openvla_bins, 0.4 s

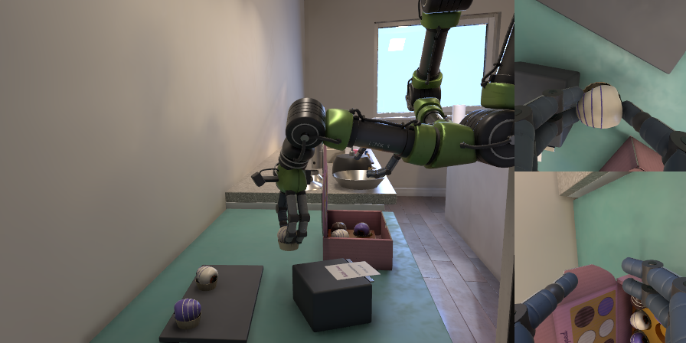R 322 -21 1136, -74 54 39, 61 79 8, 44, tips 0 -31 146, 12 29 147, -12 30 147. L 66 128 795, -2 100 7, -27 -7 96, 35, tips 0 26 145, 12 -25 146, -12 -26 147. Base. Camera 394, -4 -98 -18

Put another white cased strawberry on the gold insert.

128 128 128 128 128 128 89 128 128 128 128 128 128 128 128 128 191 118 100 129 112 126 41 128 128 128 128 128 128 128 128 128 128 128 128
